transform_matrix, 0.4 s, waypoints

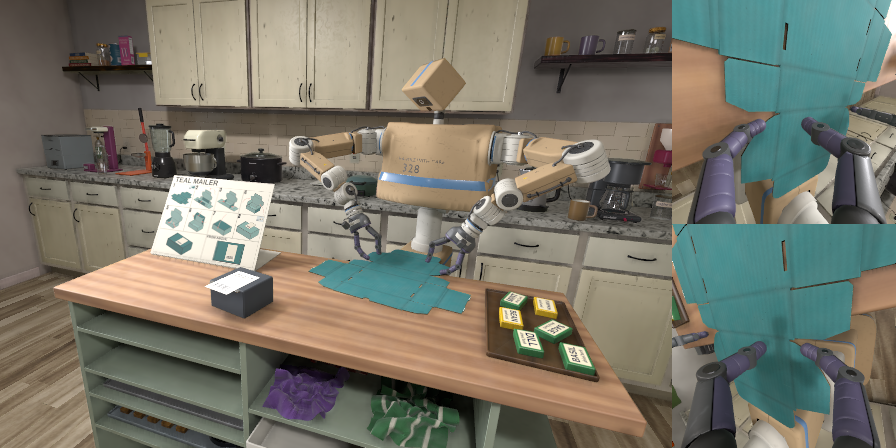R 311 -109 32, 10 55 -83, -14 -82 -56, 39, tips 0 -29 146, 0 27 146. L 313 118 43, 10 -55 -83, 14 -81 56, 41, tips 0 29 146, 0 -29 147. Base. Camera 1411 365 468, -84 -48 -27, -50 86 3
right matrix: 0.984 -0.143 0.103 0.311 -0.177 -0.817 0.549 -0.109 0.006 -0.559 -0.829 0.032; gripper: 0.039; thumb: 0.000 -0.029 0.146; index: 0.000 0.027 0.146
left matrix: 0.984 0.143 0.102 0.313 0.176 -0.813 -0.555 0.118 0.004 0.564 -0.826 0.043; gripper: 0.041; thumb: 0.000 0.029 0.146; index: 0.000 -0.029 0.147
base: 0.000 0.000 0.000

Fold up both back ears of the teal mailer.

right matrix: 0.990 -0.112 0.081 0.335 -0.138 -0.810 0.569 -0.148 0.002 -0.575 -0.818 0.057; gripper: 0.040; thumb: 0.000 -0.028 0.146; index: 0.000 0.027 0.147
left matrix: 0.995 0.081 0.066 0.361 0.104 -0.804 -0.585 0.161 0.006 0.589 -0.808 0.057; gripper: 0.040; index: 0.000 -0.028 0.147
